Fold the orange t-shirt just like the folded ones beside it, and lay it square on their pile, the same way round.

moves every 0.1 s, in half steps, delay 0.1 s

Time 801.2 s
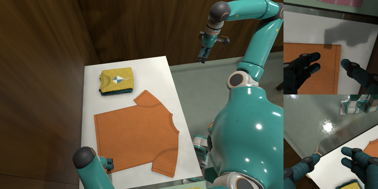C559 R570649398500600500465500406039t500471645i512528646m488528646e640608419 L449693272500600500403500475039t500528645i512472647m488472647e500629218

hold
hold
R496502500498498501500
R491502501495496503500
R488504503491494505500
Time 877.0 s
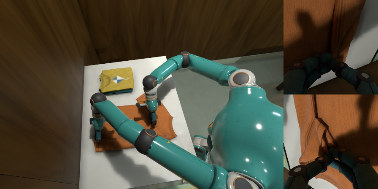C559 R509708333509584447487554583000t500497642i512503645m488503644e556675416 L436708310487585449522452415000t500504642i512494644m488494645e501650292

hold
hold
hold
hold
hold
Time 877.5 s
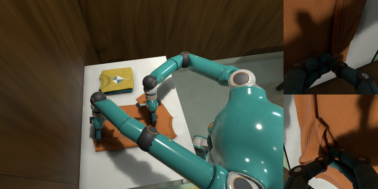C559 R509708333509584447487554583000t500497642i512503645m488503644e556675416 L436708311487585449522452415000t500505642i512494645m488494645e501651293

Li500514494
hold
Rt500513492i500488494m500489494 Lt500486493i500512495m500512494
Rt500503498i500497498m500498498 Lt500496498i500504498m500504498
Rt500491502i500508501m500508501 Lt500507502i500495501m500495501
Rt500487503i500511502m500511502 Lt500511503i500491502m500492502
Rt500485504i500512502m500511503 Lt500512503i500491502m500491501
Rt500492503i500507502 Lt500508502m500494501
Rt500497501i500503501 Lt500503501i500498500
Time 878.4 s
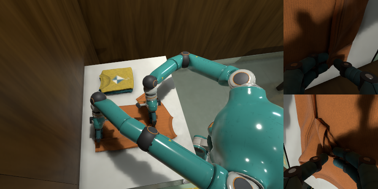C559 R509708333509584447487554583011t500485645i512513646m488513646e556675416 L436708311487585449522452415011t500515645i512486646m488487646e501651293

hold
R500498500t500501500 Lt500499500
L499498503
R499496503t500498500i500502500m500503500 L499496503t500502500i500497500m500498500
R499496505 L500496504
